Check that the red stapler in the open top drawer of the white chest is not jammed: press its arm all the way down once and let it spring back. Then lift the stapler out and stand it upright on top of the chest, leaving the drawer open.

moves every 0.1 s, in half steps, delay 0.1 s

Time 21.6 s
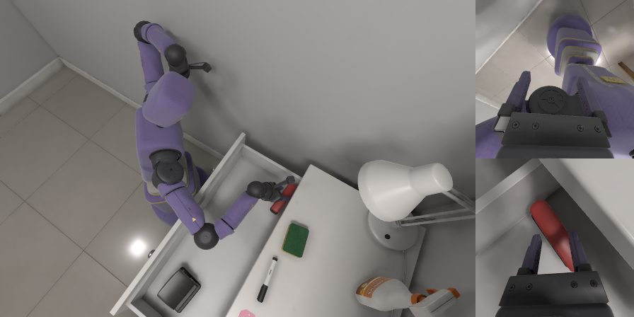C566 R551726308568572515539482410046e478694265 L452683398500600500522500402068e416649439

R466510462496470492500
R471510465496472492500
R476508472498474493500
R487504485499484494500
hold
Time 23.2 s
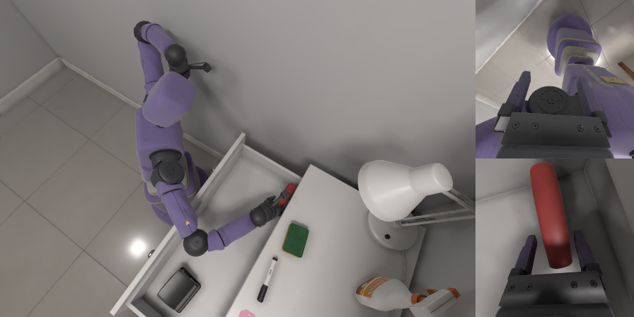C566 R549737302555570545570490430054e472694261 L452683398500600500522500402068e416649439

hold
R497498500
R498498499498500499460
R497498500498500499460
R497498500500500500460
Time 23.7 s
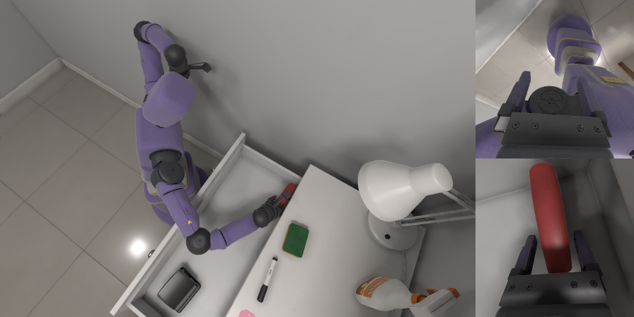C566 R550737303554570546571490431047e472694261 L452683398500600500522500402068e416649439

R497498500500500500460
R499498502500500500464
hold
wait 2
R484480505
R469460511
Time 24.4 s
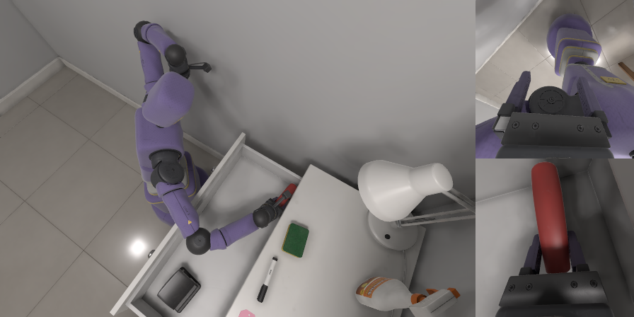C566 R550737303554570546571491431035e472694261 L452683398500600500522500402068e416649439

R451442521
R443432529500502500500
R453416525502508501500
R472404517503512502500
R486398509504514501500
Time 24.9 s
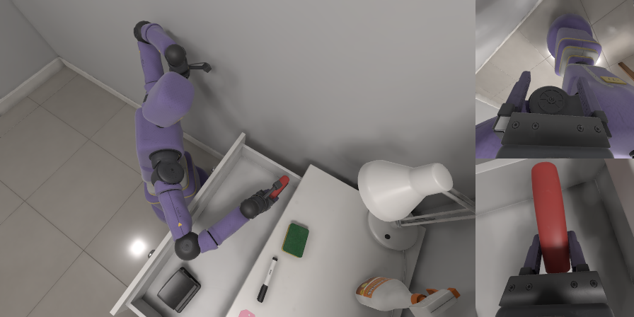C566 R538719308555571543568491428035e465686257 L452683398500600500522500402068e416649439

R496396505504516501500
R511400499504516501500
R530408490503518500500e550496523
R555434477502518501500e557496531
R578462467503516502500
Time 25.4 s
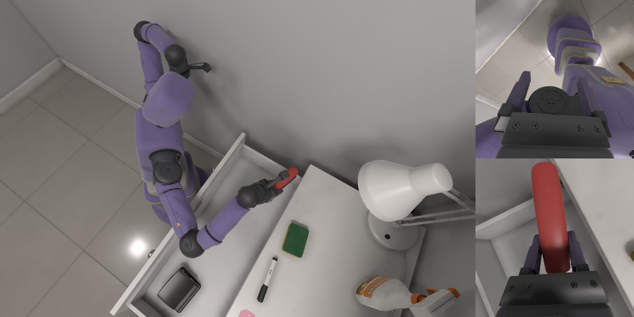C566 R542694307560571536557494418035e474685261 L452683398500600500522500402068e416649439

R588486461503516500500
R589498460503518500500
R585506462
R577516465500506497500
R553522477
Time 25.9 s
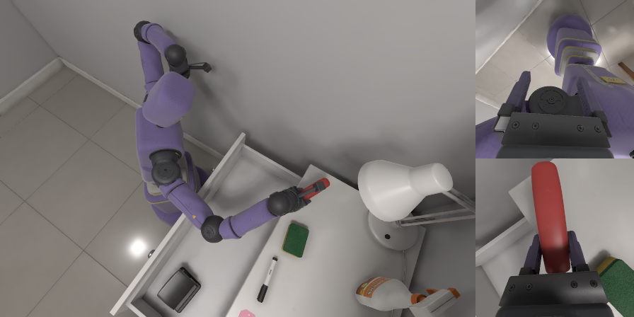C566 R566693296563572531547498412035e488684273 L452683398500600500522500402068e416649439

R527524488498502499500
R508516493
hold
R496498502
hold
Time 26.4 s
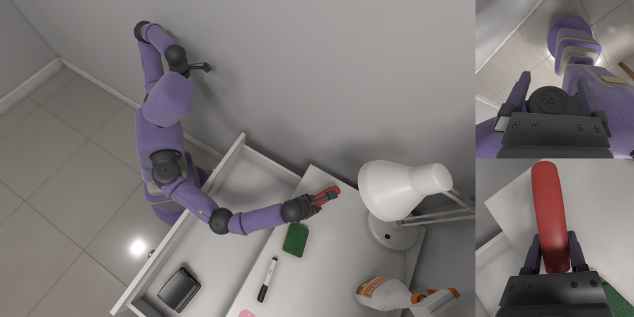C566 R572697294563571530545497411035e490685275 L452683398500600500522500402068e416649439

hold
hold
R496496502
hold
hold
R496496502
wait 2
R496500502500500497500
R496504502495500496500
R497506500492500494500
R497506500
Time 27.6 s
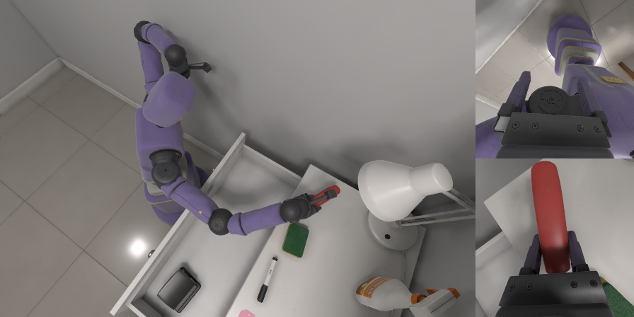C566 R572698294564571529545495411035e490686275 L452683398500600500522500402068e416649439

R497506500498500499500
R496504502
R496506502
R496508502
R496496502
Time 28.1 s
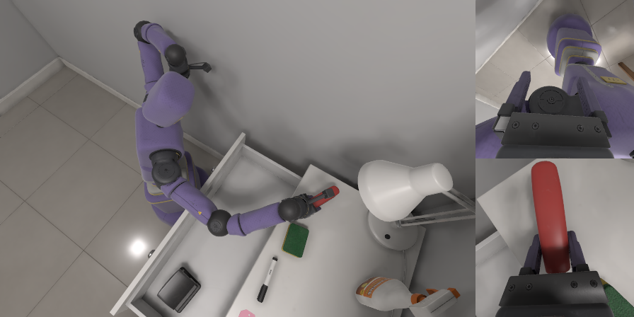C566 R572699294566570527545491411035e489687274 L452683398500600500522500402068e416649439

hold
hold
hold
hold
hold
R497498500500500500523
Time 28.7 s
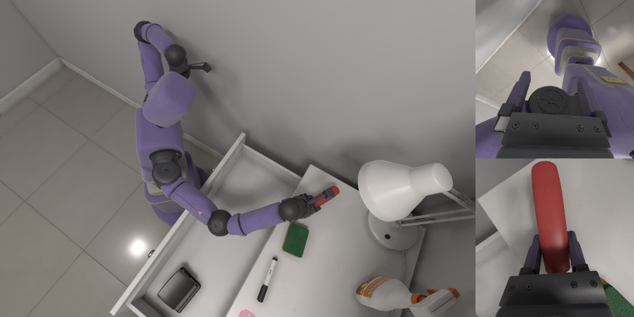C566 R572699294565571527545492411035e489687274 L452683398500600500522500402068e416649439

hold
hold
hold
hold
hold
R487484497
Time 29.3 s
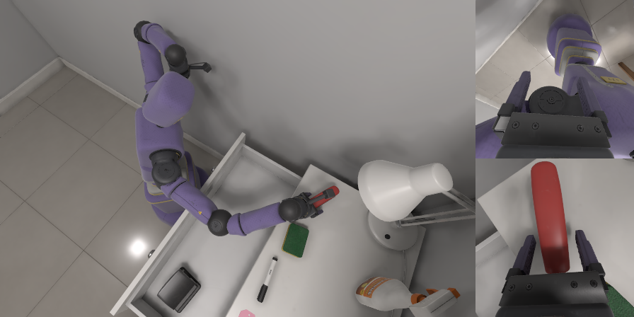C566 R572699294565571527545492411058e489686274 L452683398500600500522500402068e416649439

R467458490
R450436487
R439426488
R431426495
R424430505
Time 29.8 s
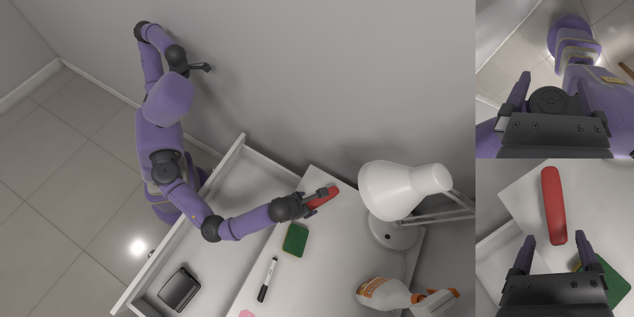C566 R561685291566571527545492411058e485683270 L452683398500600500522500402068e416649439

R426440511
R436450511
R457466507
R479484504
hold
